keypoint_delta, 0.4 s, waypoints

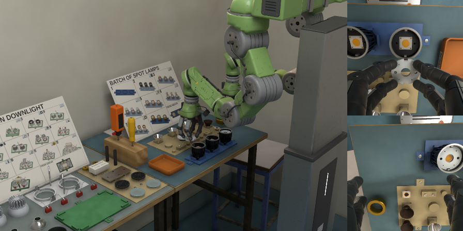R 263 879 2100, 0 100 0, -66 0 -75, 126, tips 18 -74 146, 18 74 147, -18 74 147, -18 -74 147. L 73 894 1890, -1 100 1, -67 0 -74, 23, tips 19 19 146, 18 -20 147, -18 -20 146, -18 21 147. Base. Camera 995, 0 39 92, 100 0 0

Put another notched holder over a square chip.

R498501501504499498501500500t500499500i500500500m500500500r500500500 L531498472514500508494500486t500494498i500511497m500510497r500488497 B500500500
